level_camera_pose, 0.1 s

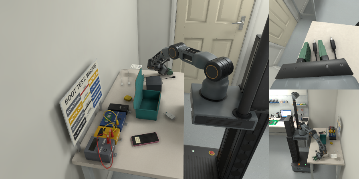R 267 835 1471, 84 51 17, 19 1 -98, 26. Base. Camera 1682, -2 56 83, 100 4 0
R567709618584551517519501402026 B500500500

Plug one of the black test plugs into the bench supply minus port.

R567710618584551517519501402026
